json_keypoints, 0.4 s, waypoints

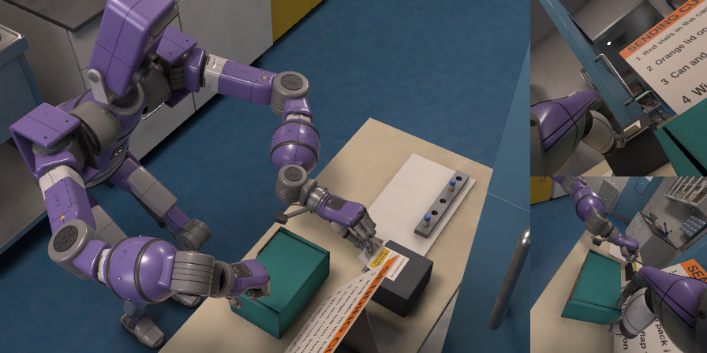R 647 -215 157, 0 1 -100, 31 95 1, 14, tips 15 26 125, 15 67 126, 6 44 74, -10 41 66. L 758 66 92, 69 1 -72, -72 0 -69, 0, tips 15 -41 123, 17 -53 124, 6 -43 68, -10 -41 60. Base. Camera 1150 -732 1275, -44 52 -73, 80 59 -6
{"right": {"points": [646.9, -216.0, 276.9, 642.0, -231.6, 156.8, 652.5, -198.9, 157.1], "thumb": [14.9, 26.1, 124.7], "index": [15.2, 66.9, 125.5], "middle": [6.3, 43.9, 74.3], "ring": [-10.1, 40.7, 66.2]}, "left": {"points": [674.8, 64.6, 179.2, 750.4, 65.6, 85.5, 764.9, 65.7, 99.3], "thumb": [15.4, -41.0, 122.7], "index": [17.2, -52.9, 124.4], "middle": [6.4, -43.5, 68.0], "ring": [-9.8, -40.8, 59.8]}, "base": [0.0, 0.0, 0.000]}

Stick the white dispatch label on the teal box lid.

{"right": {"points": [646.5, -216.1, 277.3, 641.6, -231.8, 157.2, 652.2, -198.8, 157.5], "thumb": [14.4, 26.0, 124.7], "index": [14.7, 67.6, 125.7], "ring": [-10.1, 40.7, 66.3]}, "left": {"points": [693.8, 63.8, 239.3, 769.3, 64.7, 145.6, 783.8, 64.7, 159.4], "thumb": [16.0, -46.3, 120.8], "index": [18.1, -45.5, 121.8], "middle": [6.5, -43.5, 64.6], "ring": [-9.8, -42.4, 56.0]}, "base": [0.0, 0.1, 0.000]}
